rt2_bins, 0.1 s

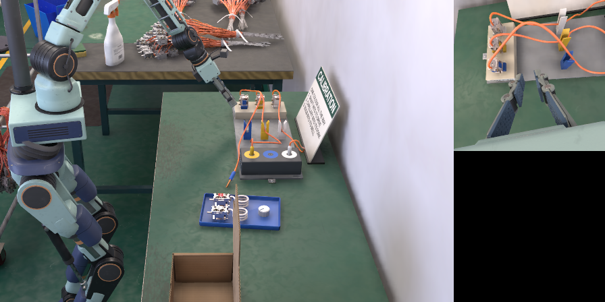R 606 95 916, 56 -3 -83, -3 -100 2, 24. Base. Camera 90 -1841 1887, 22 83 -51, 97 -24 2

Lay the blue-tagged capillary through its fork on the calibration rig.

0 126 110 126 127 128 141 210 128 128 128
